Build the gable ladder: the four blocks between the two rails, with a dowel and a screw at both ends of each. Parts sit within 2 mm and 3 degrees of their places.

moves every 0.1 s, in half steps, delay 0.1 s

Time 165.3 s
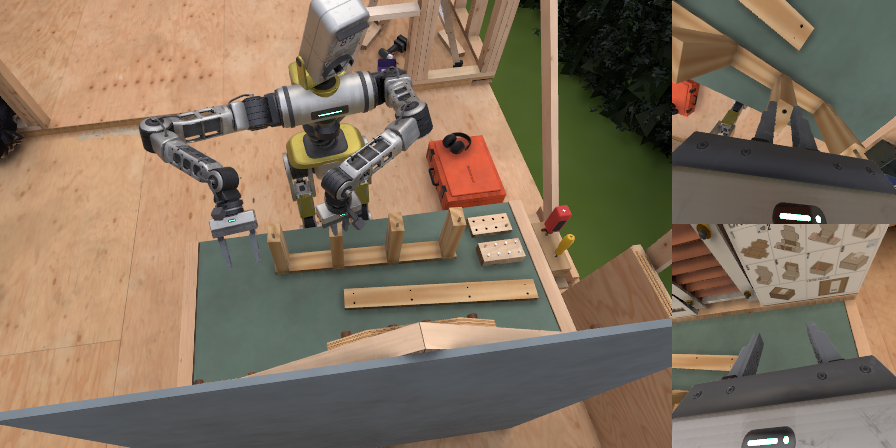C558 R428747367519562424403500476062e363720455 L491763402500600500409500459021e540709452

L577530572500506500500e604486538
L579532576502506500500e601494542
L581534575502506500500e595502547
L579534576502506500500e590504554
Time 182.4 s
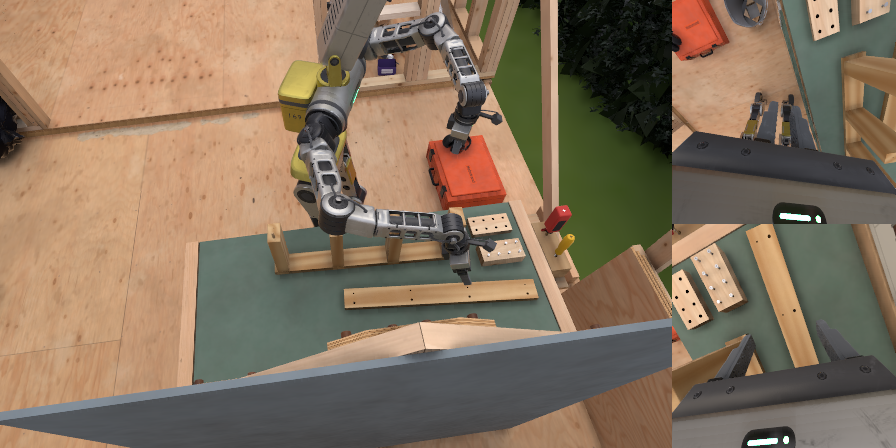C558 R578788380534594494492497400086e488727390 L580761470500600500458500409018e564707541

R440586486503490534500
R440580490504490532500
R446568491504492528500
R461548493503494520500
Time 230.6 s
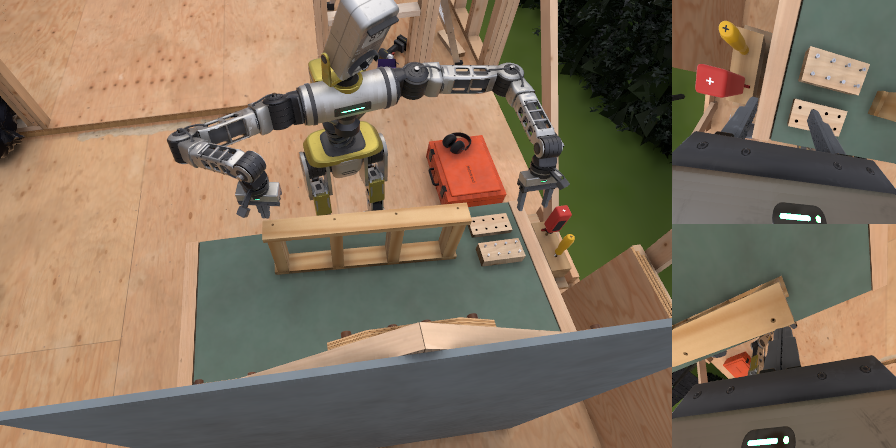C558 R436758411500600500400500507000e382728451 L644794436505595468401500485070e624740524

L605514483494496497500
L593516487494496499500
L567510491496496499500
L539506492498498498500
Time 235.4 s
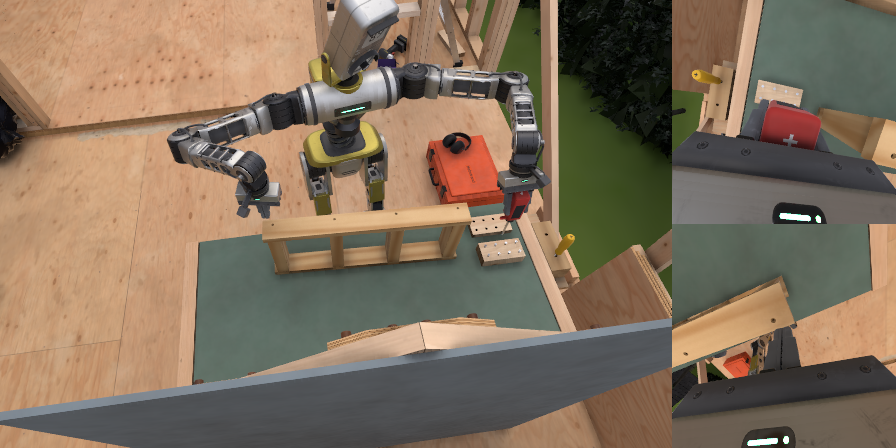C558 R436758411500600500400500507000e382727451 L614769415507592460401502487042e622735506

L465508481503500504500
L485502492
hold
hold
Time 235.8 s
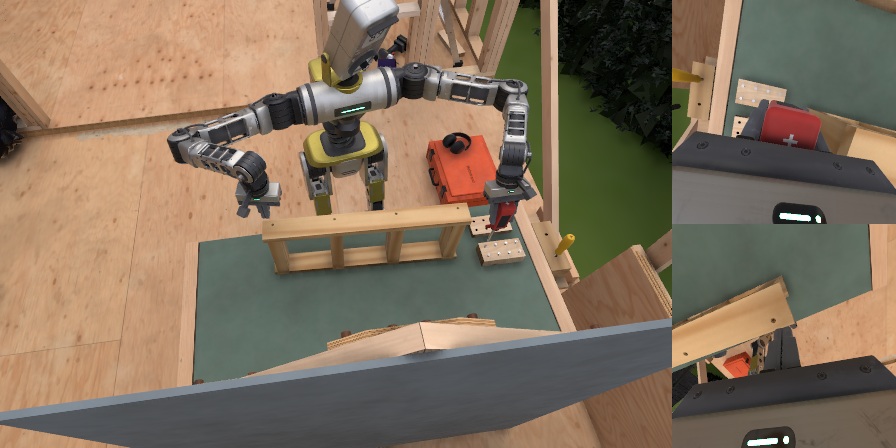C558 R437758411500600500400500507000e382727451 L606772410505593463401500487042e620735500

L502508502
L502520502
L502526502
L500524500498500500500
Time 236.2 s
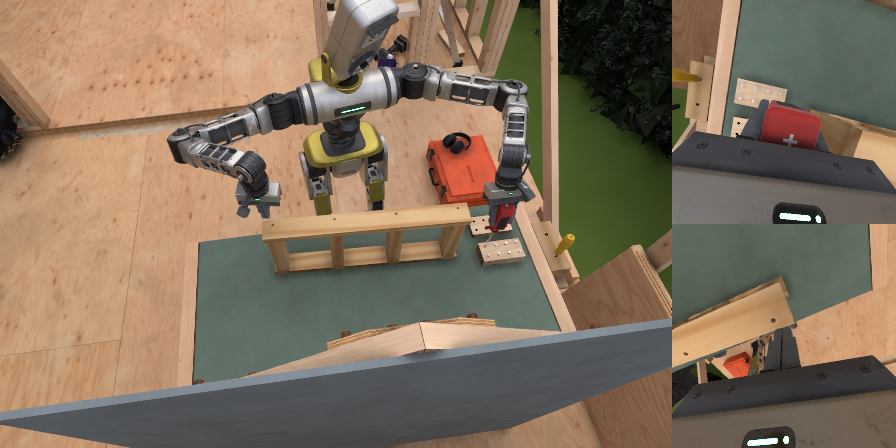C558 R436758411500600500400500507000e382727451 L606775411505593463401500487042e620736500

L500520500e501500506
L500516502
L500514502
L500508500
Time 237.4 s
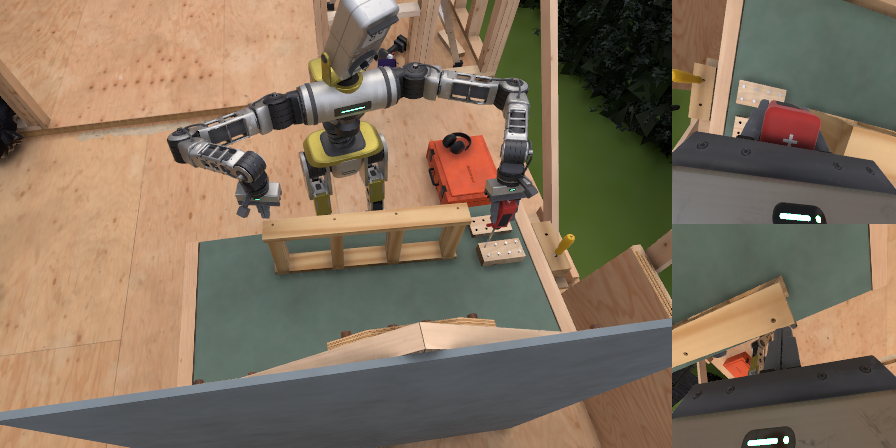C558 R436758411500600500400500507000e382727451 L606769411504592462401499487041e620734500

L500478500
hold
hold
hold
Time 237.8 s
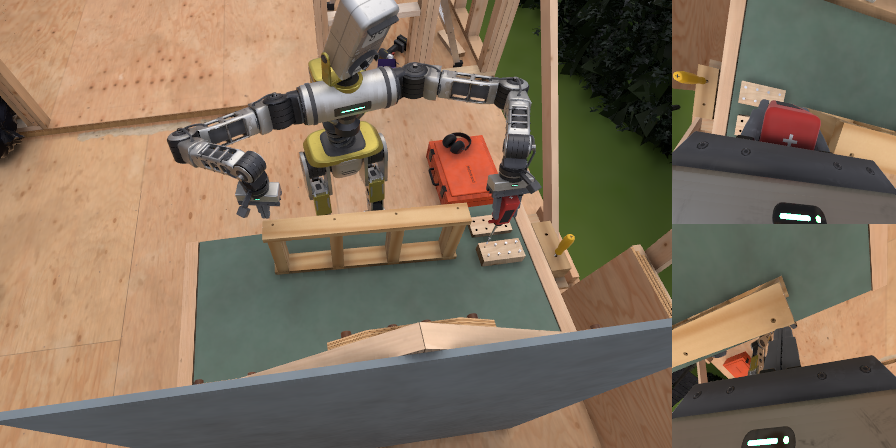C558 R436758411500600500400500507000e382727451 L606765411504592462401499487041e620733499

Re502508498 L498486500500502500500e497504494
L498470500500504500500
L498444500500508500500
L498420500500510500500
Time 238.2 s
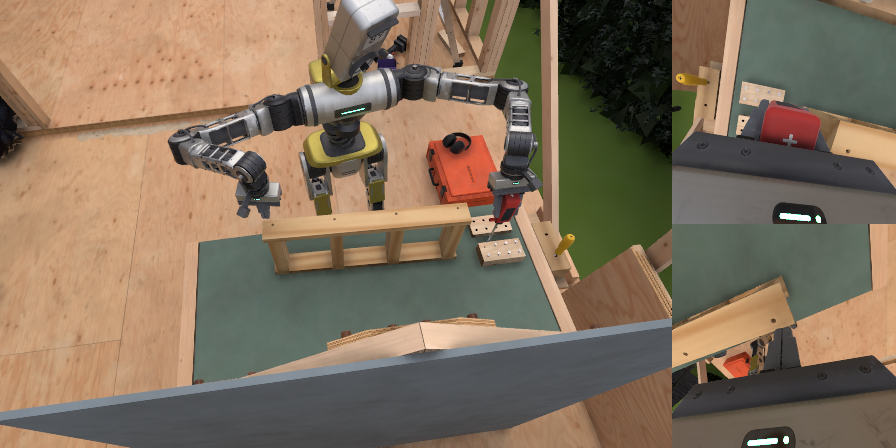C558 R437758411500600500400500507000e382728451 L606761410504593462401499489041e619733498

L498404500500514500500
L496394501500516500500
L492392501500516500500e478450475
L486392500500516498500e474448473
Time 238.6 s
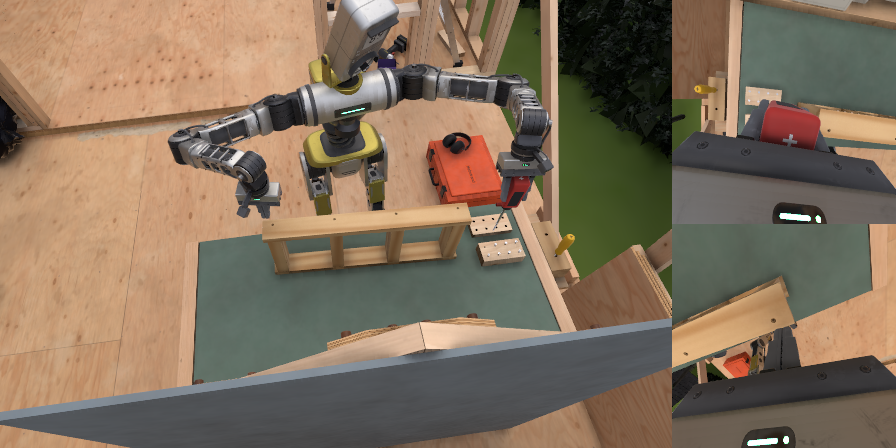C558 R437758411500600500400500507000e382728451 L605741411499593462400499500041e617727494

L470398500500518498500e470446470
L449406499500520500500e465448469
L427422498500520500500e463456469
L411440498500520500500e464464471
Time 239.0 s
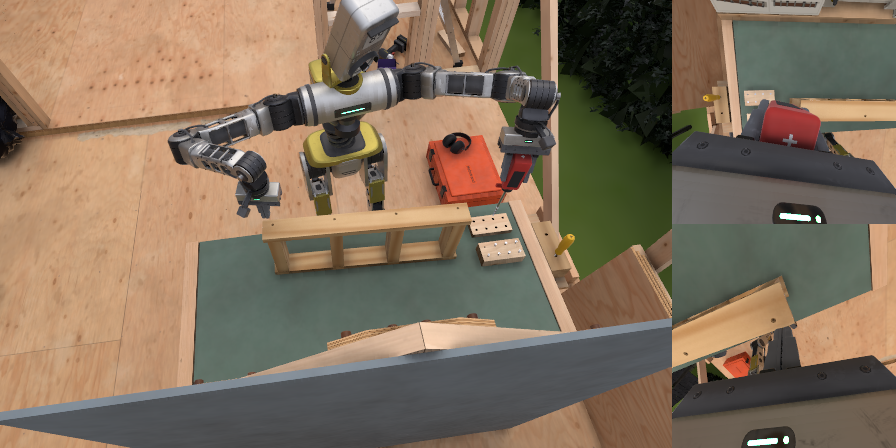C558 R437758411500600500400500507000e382728451 L598720410494593463401499513041e611715488

L399464498500520500500e471472482
L393480499500518500500e474472486
L391492499500516500500e473480482
L391496499500516500500e470486476
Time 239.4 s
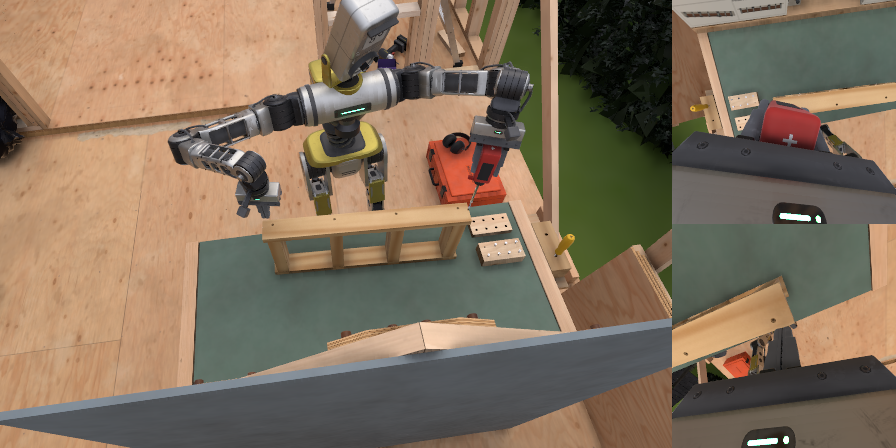C558 R437758411500600500400500507000e382728451 L576713410490593464404500527041e604708483

L391498499500516502500e468488470
L391498499500516500500e463488469
L389500499500516500500e459488467
L391498499500516500500e453486466
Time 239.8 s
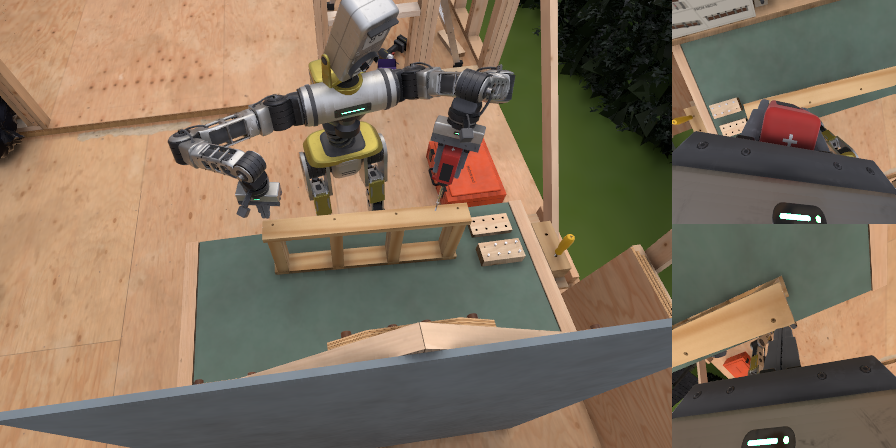C558 R437758411500600500400500507000e382728451 L553713410486593465408500538041e597705477

L391498499500516502500e449486467
L391498499500516502500e443486470
L391498499500516500500e437486470
L391498499498516500500e433486471
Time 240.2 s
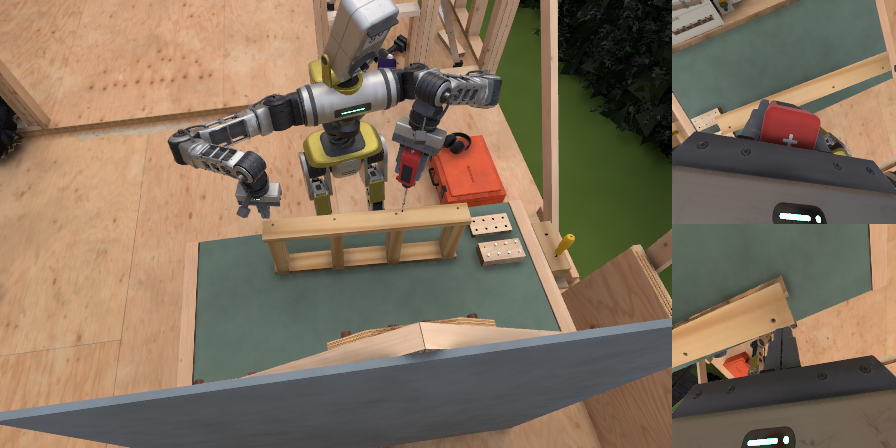C558 R436758411500600500400500507000e382728451 L529714410481593468413499549041e586702470

L391496499498516500500e430486474
L393498499500516500500e424488476
L391498499500516500500e418488479
L393498501500514500500e415492484
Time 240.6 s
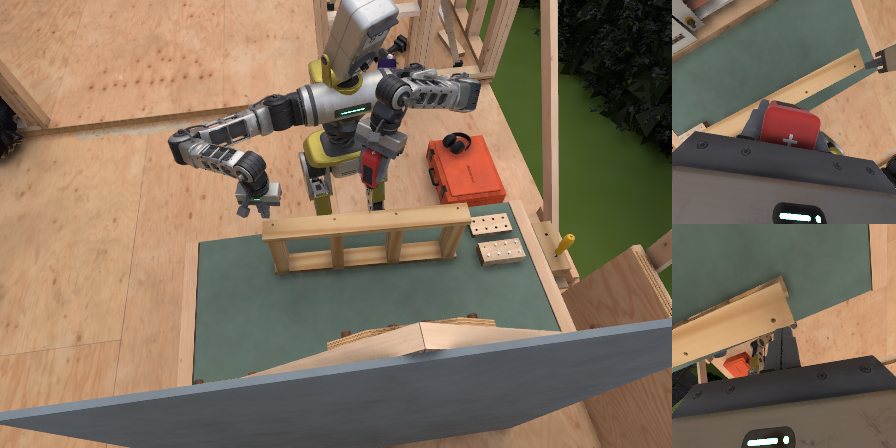C558 R436758411500600500400500507000e382728451 L506713409478593470419500559041e570699464

L401498500500514500500e416494490
L413498500498512500500e425494496
L437498501498510500500e445496500
L462498501e466498501
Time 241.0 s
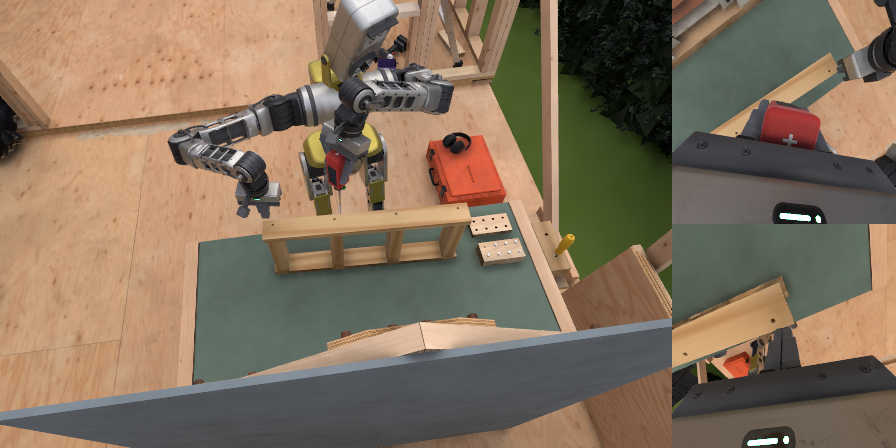C558 R436758411500600500400500507000e382728451 L486714409475593472425500566041e552698461

L484498500500502502500e484500500
Le496500501
hold
hold
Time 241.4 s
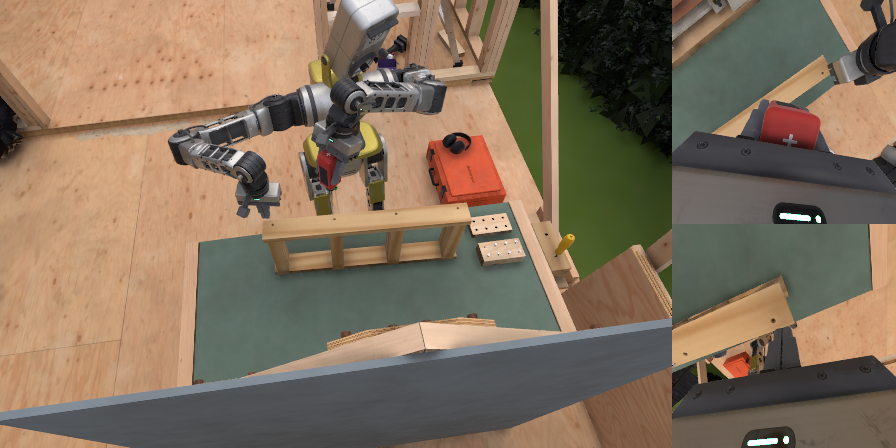C558 R436758411500600500400500507000e382729451 L482714409474593472426499568041e548698461

L502506502
L502514502
L504522501
L506524501
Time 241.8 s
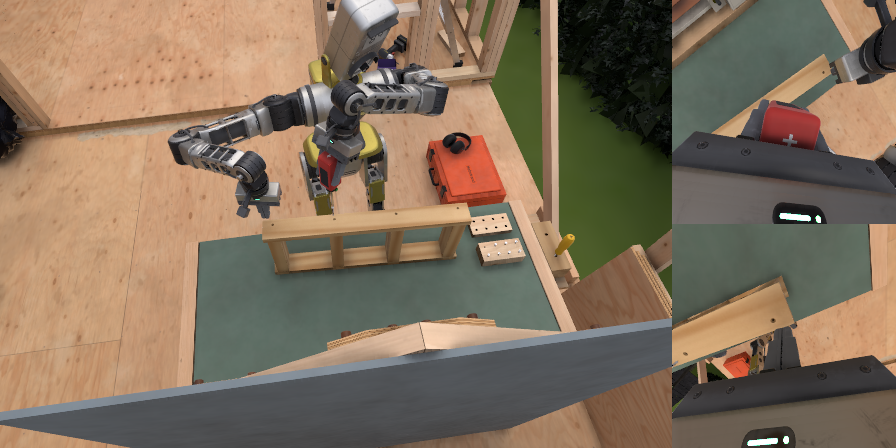C558 R436758411500600500400500507000e382729451 L483716410474592472426500568041e550699460

L504522499
L502518500
L500516500
L500514502
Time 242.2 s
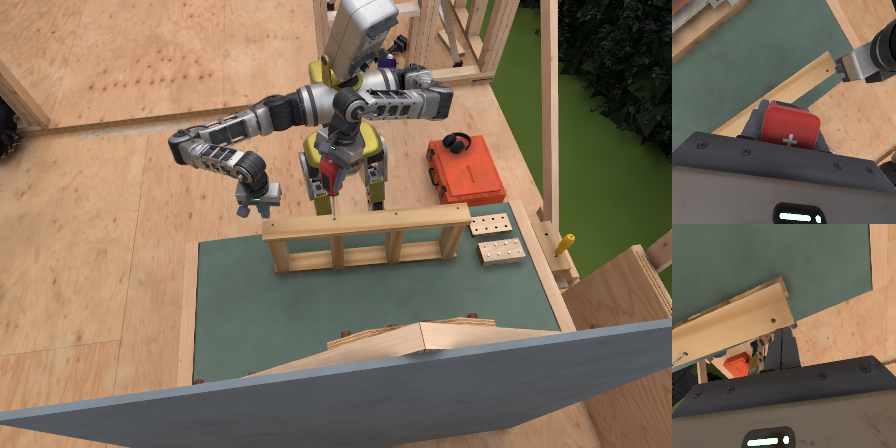C558 R436758411500600500400500507000e382729451 L483721410474593472426499568041e552701459

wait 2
L500498500
hold
L500500500
L500508502
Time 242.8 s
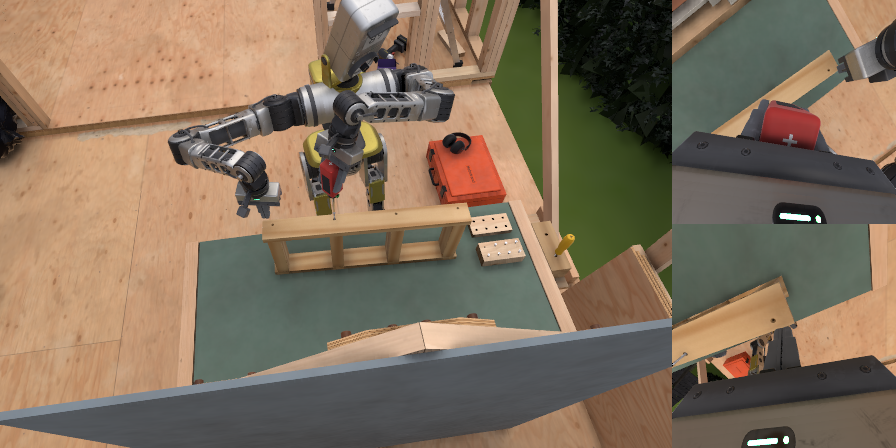C558 R436758411500600500400500507000e382729451 L483722410474593472426499567041e553702459

L500516502
L500522500
L500524500
L500526500
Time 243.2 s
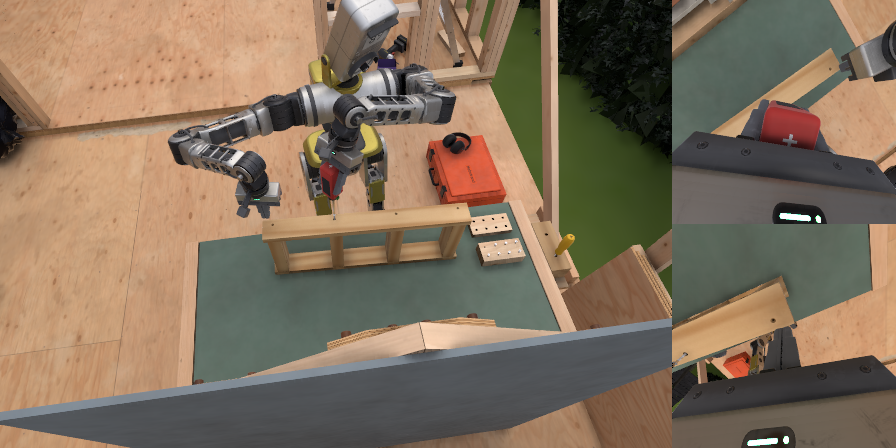C558 R436758411500600500400500507000e382728451 L483725410474592472426499567041e555704458

L500536500
L499540496e507512495
L497542496
L497544494505502495500
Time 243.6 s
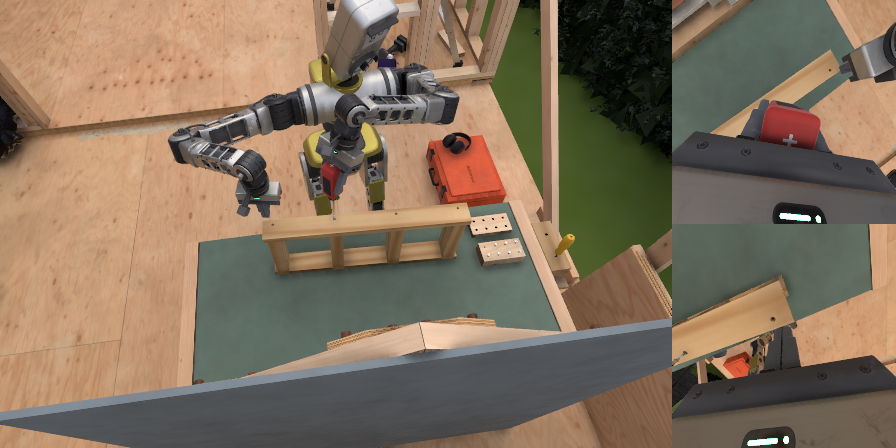C558 R437758412500600500400500507000e382728451 L484726410473591470426500567041e557704458

hold
L497544494
L497544494
L497544494
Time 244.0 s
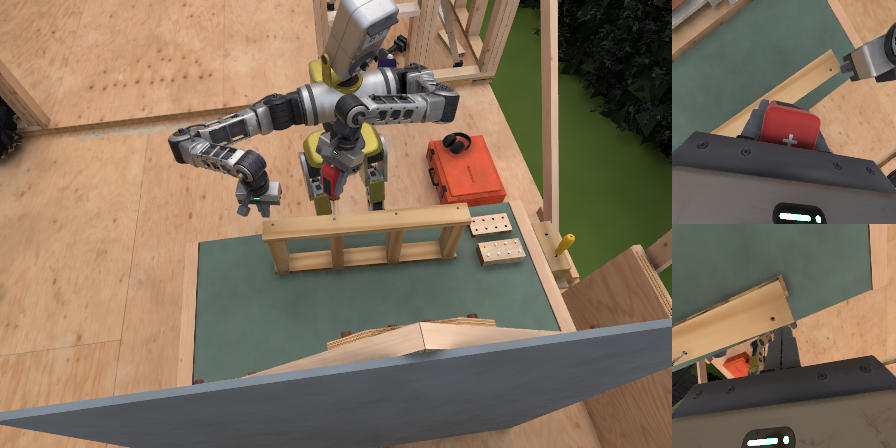C558 R436758412500600500400500507000e382729451 L484726410473591470426500567041e557704458

hold
L497544494
hold
L497544494
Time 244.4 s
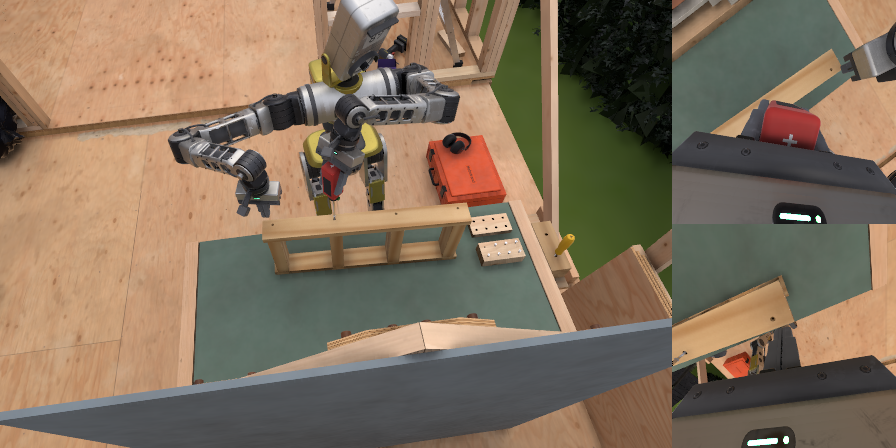C558 R436758412500600500400500507000e382729451 L484726410473591470426500567041e557704458

hold
L495544495
hold
L497544494
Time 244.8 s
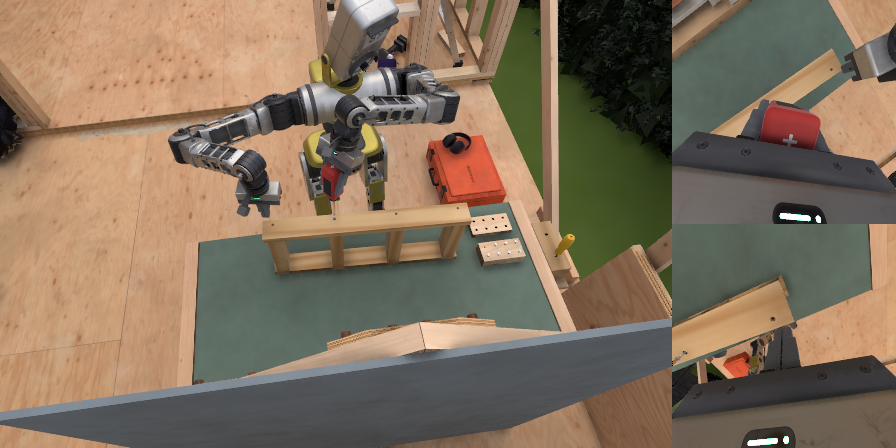C558 R437758412500600500400500507000e382728451 L484727410473592470426500567041e557704458

L497544494
hold
L495544495
hold
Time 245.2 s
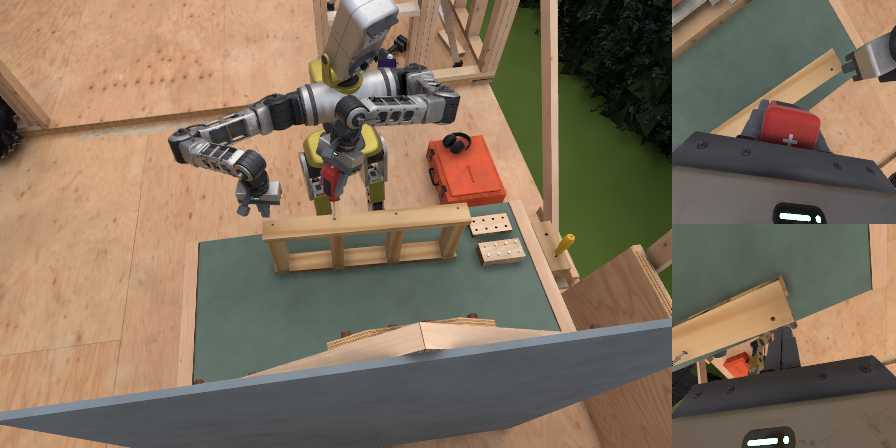C558 R437758412500600500400500507000e382728451 L484727410473592470425500567041e557704458

L495544495
hold
L497544494
hold
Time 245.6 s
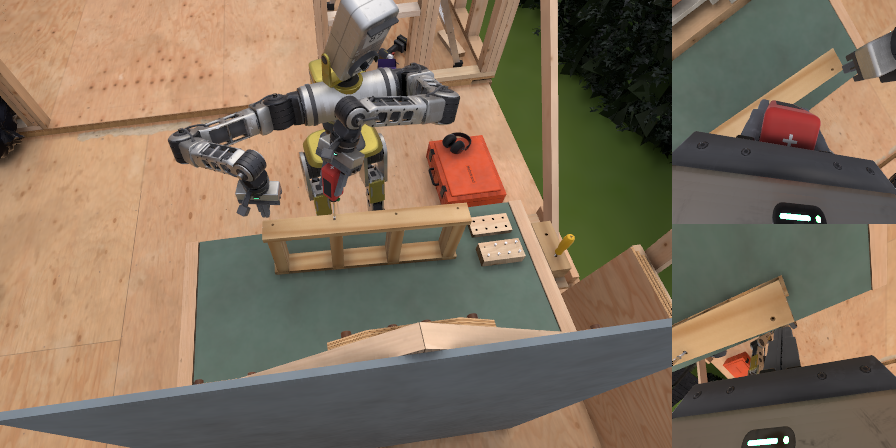C558 R437758412500600500400500507000e382728451 L484727410473592470425500567041e557704458

L497544494
hold
L495544495
hold
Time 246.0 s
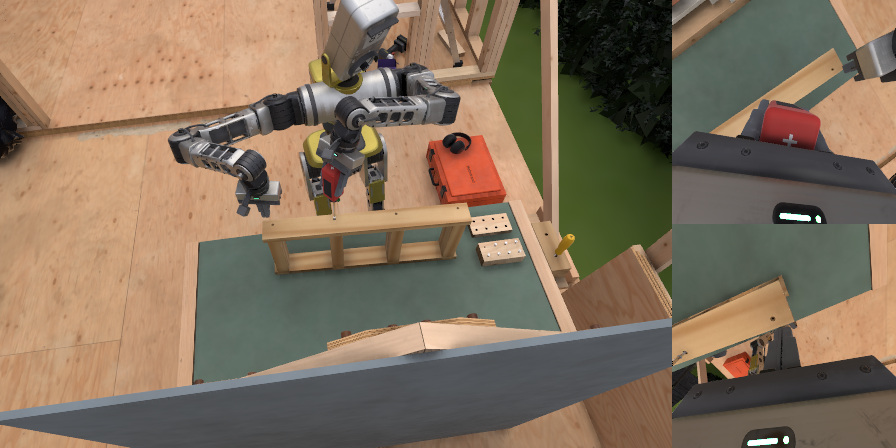C558 R437758412500600500400500507000e382728451 L484728410473592470425500567041e557705458

L495544495
hold
hold
L495544495
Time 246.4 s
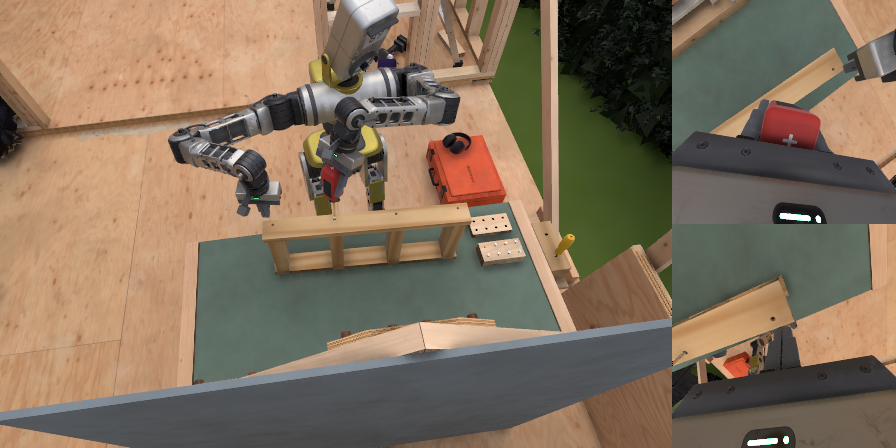C558 R437758412500600500400500507000e382728451 L484728410474592470425500566041e557705458

hold
L497544494
hold
L495544495
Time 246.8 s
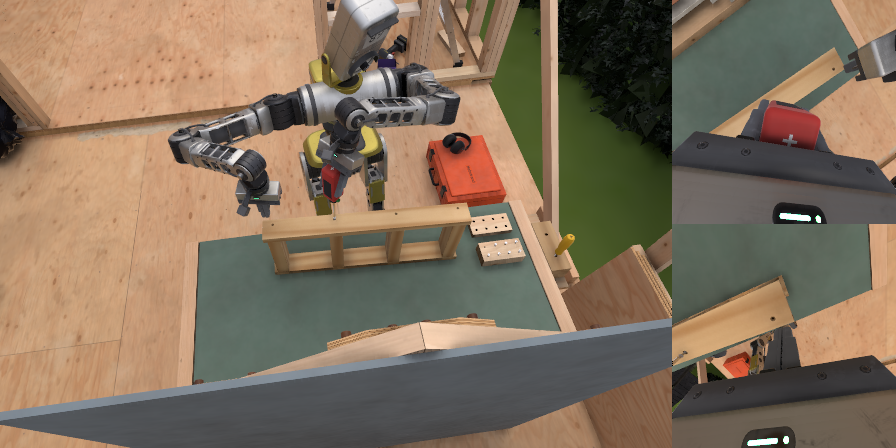C558 R436758412500600500400500507000e382728451 L484729410473592470425500566041e558705458

L495544495
hold
L495544495
hold
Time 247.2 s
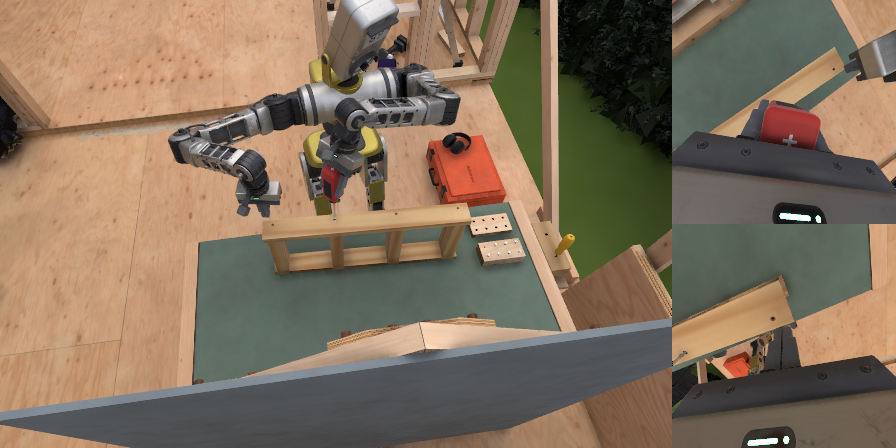C558 R437758412500600500400500507000e382728451 L484729410474592470425500566041e557705458

L495544495
hold
L495544497
hold
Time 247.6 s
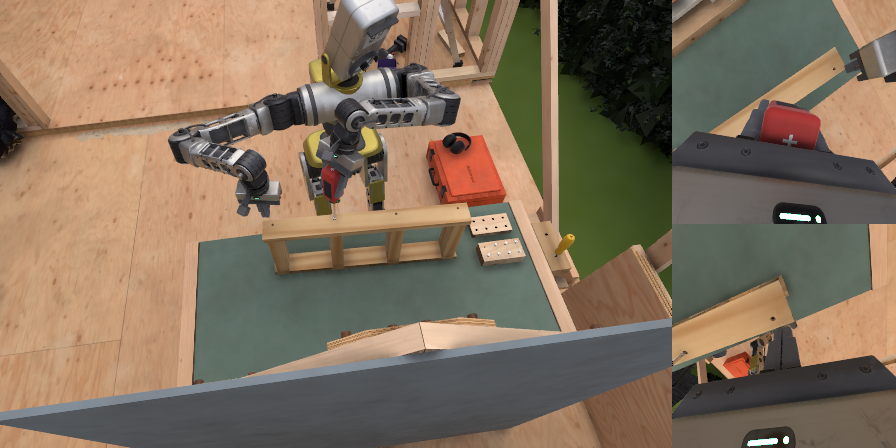C558 R437758412500600500400500507000e382728451 L484729410474592470425500566041e557705457

L495544495
L495544495
L495544495
hold
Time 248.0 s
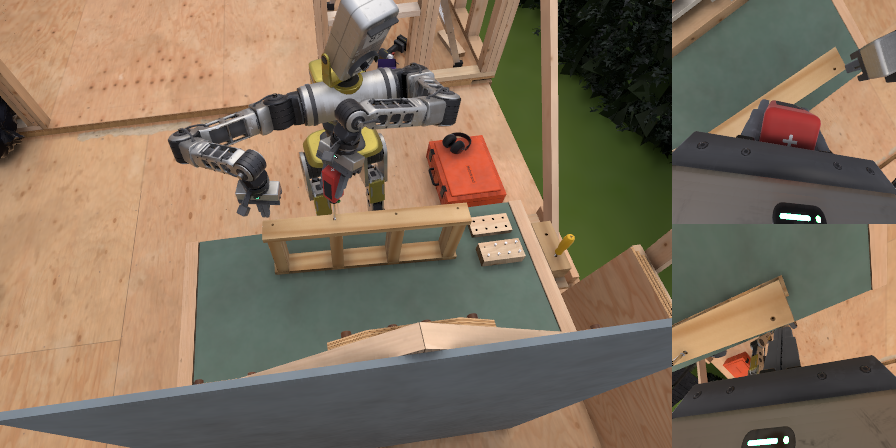C558 R437758412500600500400500507000e382728451 L484730410474592470425500566041e558705457

L495544495
L495544495
L495544495
L495546497
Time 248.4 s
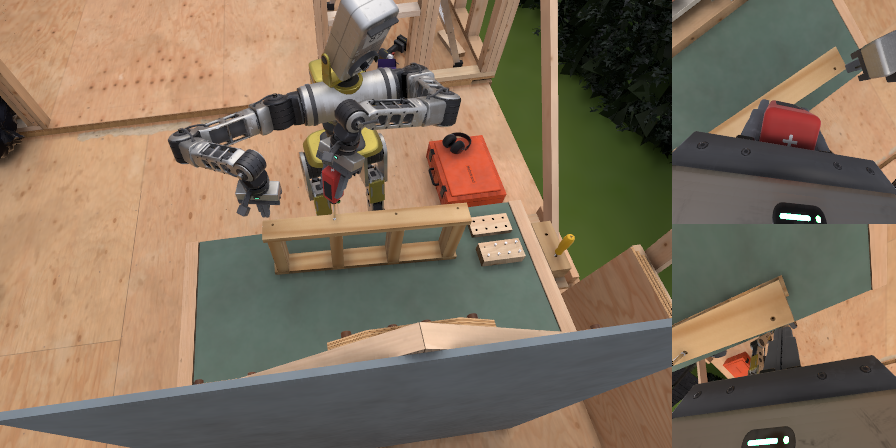C558 R437758412500600500400500507000e382728451 L484730410474592470425500566041e558706457

hold
hold
L495546495
hold
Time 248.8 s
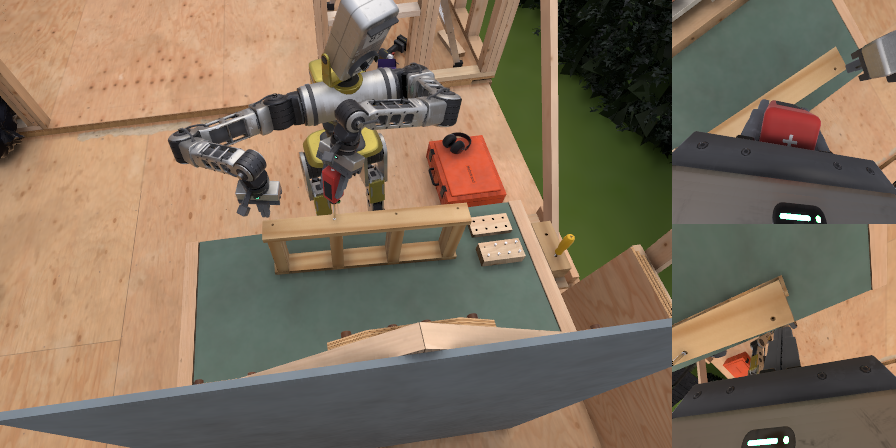C558 R437758412500600500400500507000e382728451 L484730410474592470425500566041e558706457

hold
hold
hold
hold
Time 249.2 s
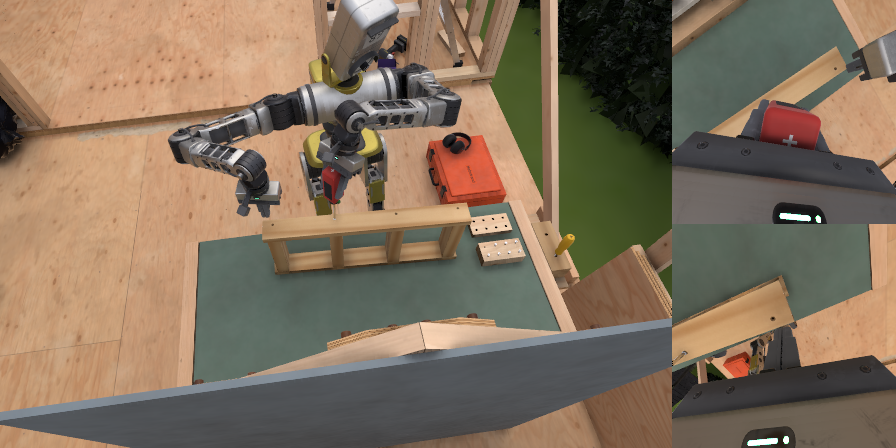C558 R437758412500600500400500507000e382728451 L484731410474592470425500566041e558706457

hold
hold
hold
hold
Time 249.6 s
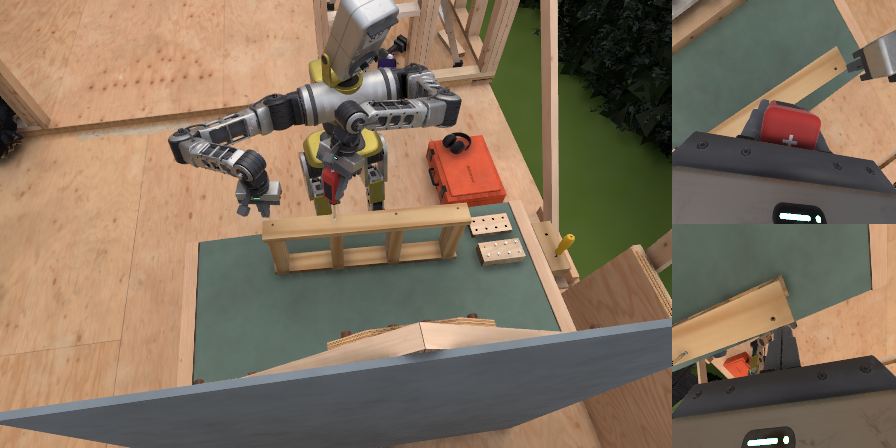C558 R437758412500600500400500507000e382728451 L484731410474592470425500566041e558706457

hold
hold
hold
hold
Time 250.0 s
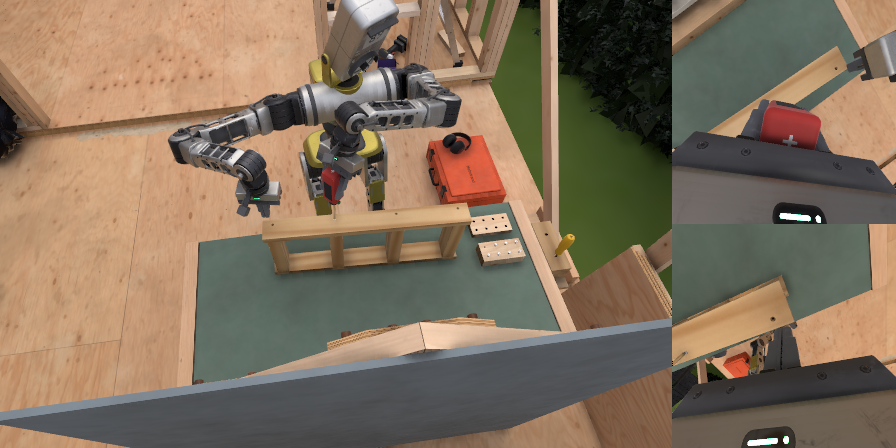C558 R437758412500600500400500507000e382728451 L484731410474592470425500566041e558706457

hold
hold
L495524497
L495508497
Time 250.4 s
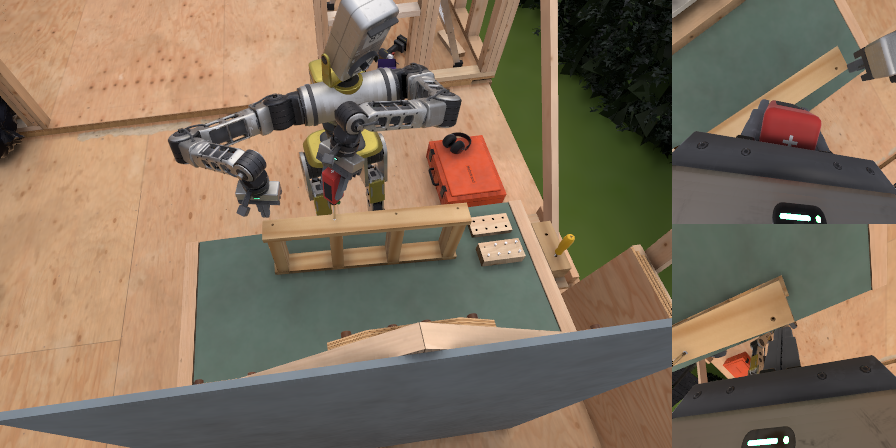C558 R437758412500600500400500507000e382728451 L484731410474592470425500566041e558706457

L495484497
L499460496
L514458488498496500500
L531474475496486501500
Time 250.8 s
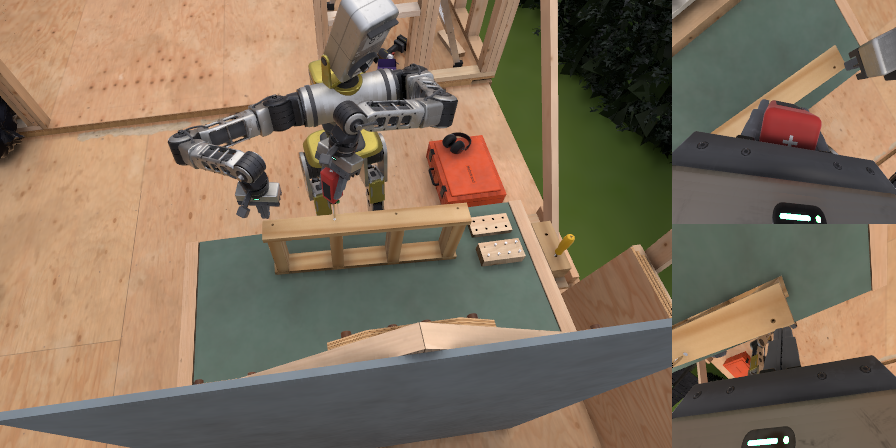C558 R436758411500600500400500507000e382729451 L483728409474593473426499568041e555705457

L556490454496476503500e525494505
L574496437494470503500e531498506
L585498430494466503500e531502504
L589498427494464503500e525504503
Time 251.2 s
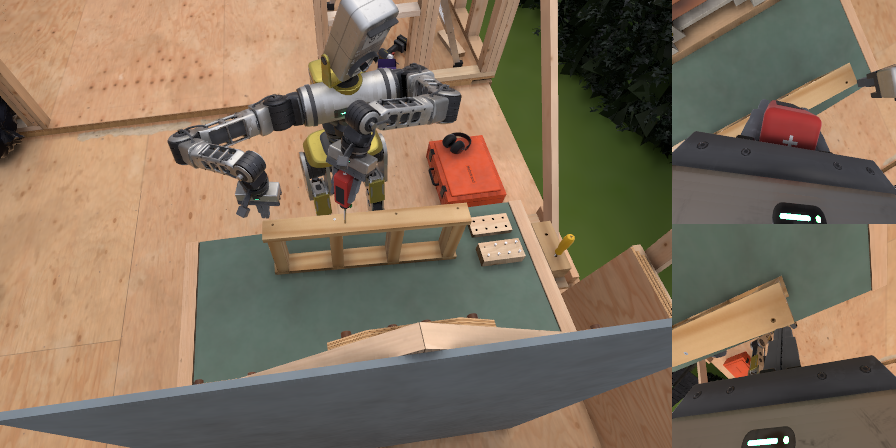C558 R436758411500600500400500507000e382728451 L496725398479591465415501553041e560704459

L591498427492462503500e520504501
L593502428492462503500e516508500
L596506436494464503500e520510499
L600512448496468503500e526510500
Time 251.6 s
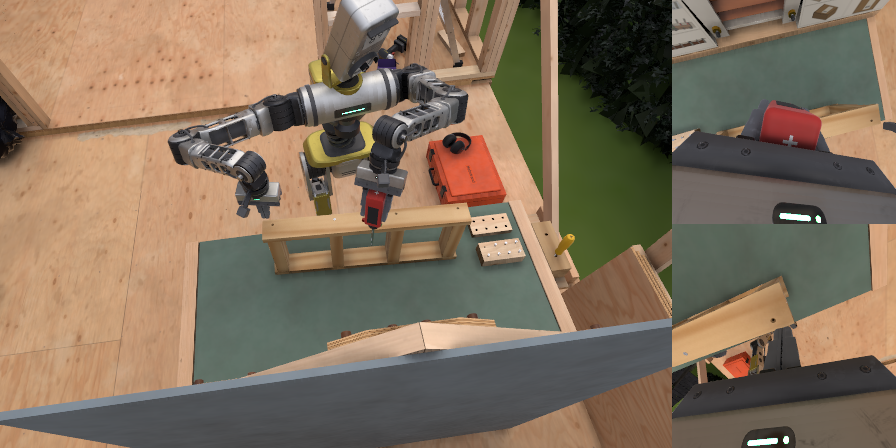C558 R436758411500600500400500507000e382729451 L513725385486589457405500531041e563705459

L606522463496470501500e543514504
L608530477498474500500e556518508
L604538495500478502500e569522515
L600544510502482502500e576526522
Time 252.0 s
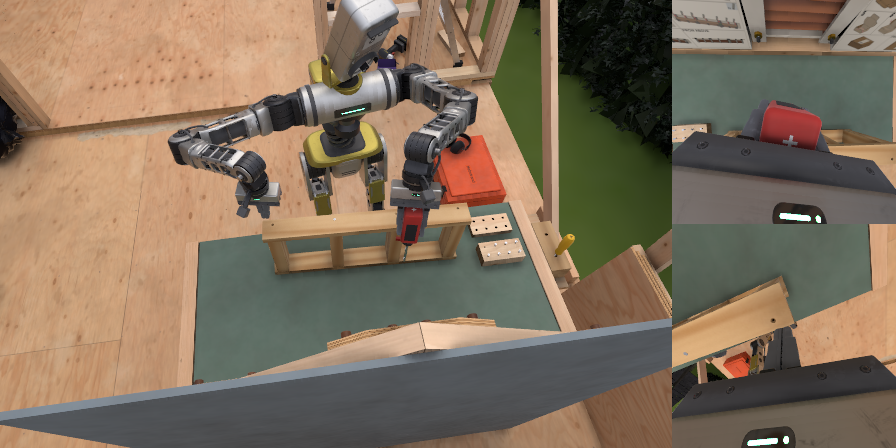C558 R436758411500600500400500507000e382728451 L535729376495588453400500509041e572708459

L596552525504488499500e581526531
L594554533504492499500
L590556540504494499500
L591556542504494499500
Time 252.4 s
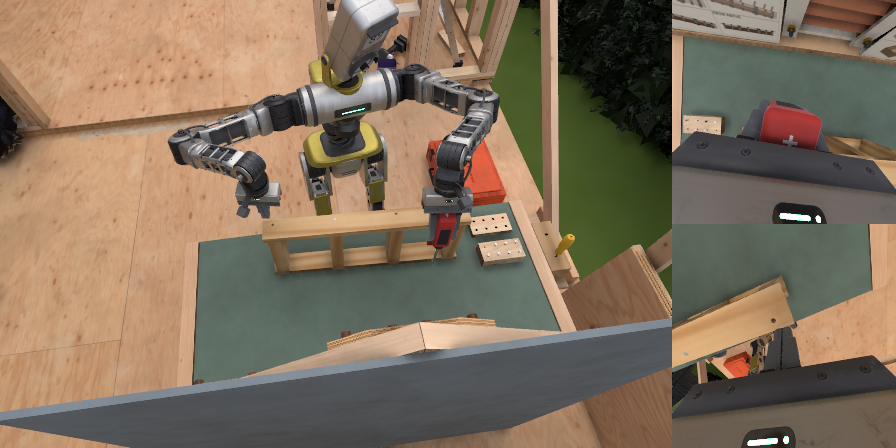C558 R436758411500600500400500507000e382728451 L559742381500589455400499499041e593715468

L588554540506494499500
L588554540506494499500
L588556540504494499500e554526551
L590556540504494501500e550526554
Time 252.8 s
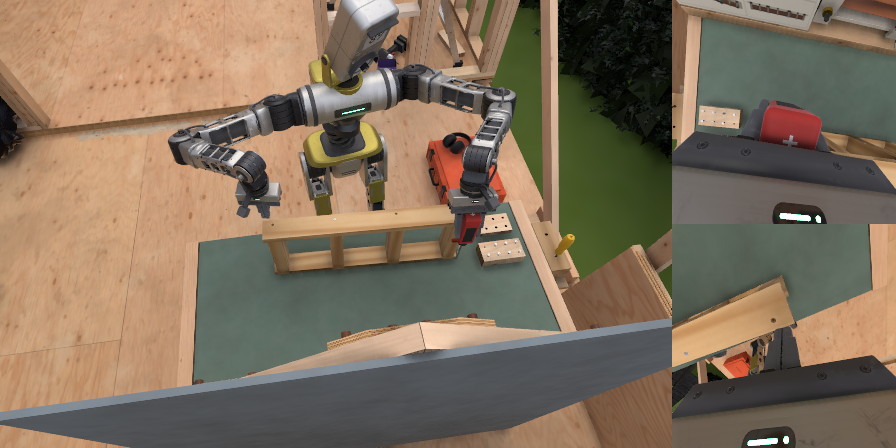C558 R436758411500600500400500507000e382728451 L575752388502590457400500495041e603721475

L591554542504494501500e543526550
L588554540506494499500
L582552537504494499500
L573546534504494499500
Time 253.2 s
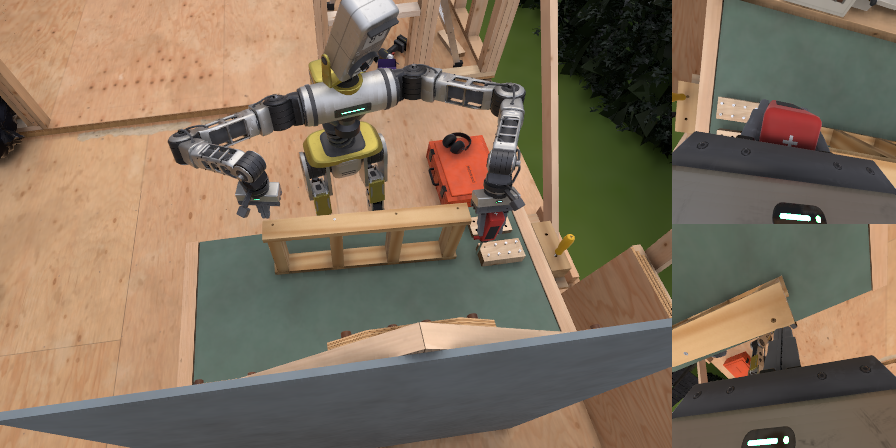C558 R437758411500600500400500507000e382728451 L595764397503592460400499490041e613727486

L554532527
L532518516502498500500
L513506506
hold
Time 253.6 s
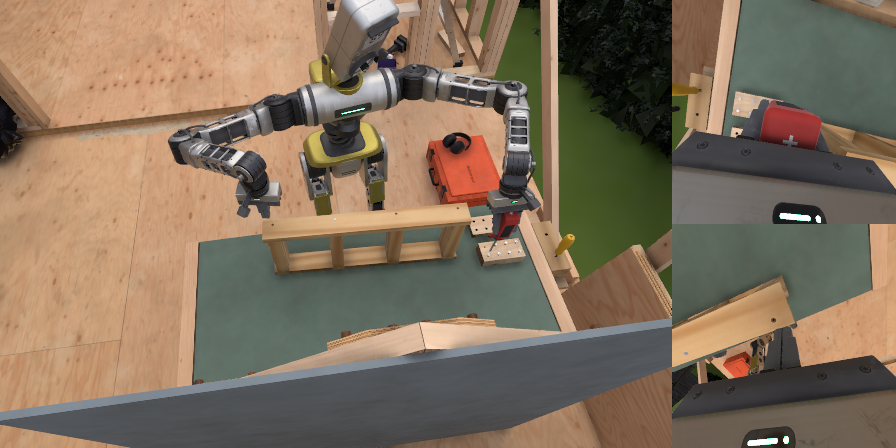C558 R437758411500600500400500507000e382728451 L607772402504593462401500487041e617731493

hold
hold
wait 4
L498504500
L498512500
